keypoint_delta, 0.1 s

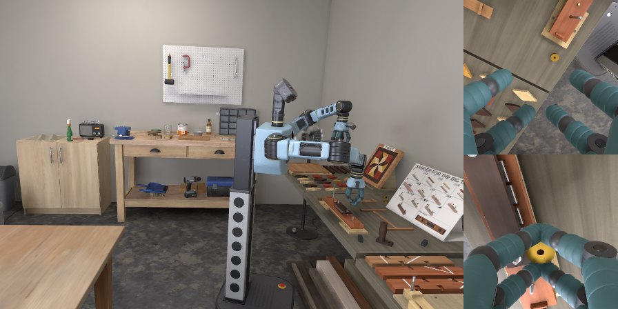R 646 562 1556, 1 100 0, 98 -1 -18, 0, tips 19 -3 131, 19 3 131, -19 3 131, -19 -3 131. L 634 313 1821, 0 100 -1, -84 0 -54, 48, tips 19 32 131, 19 -32 131, -19 -13 131, -19 12 131. Base. Camera 660, 1 21 98, 100 -4 0

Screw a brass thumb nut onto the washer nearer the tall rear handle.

R478484551501499492500499511t499503499i500494498m500494497r500506497 L500500500496500498503500503t500500500i500500500m500500500r500501499 B500500500
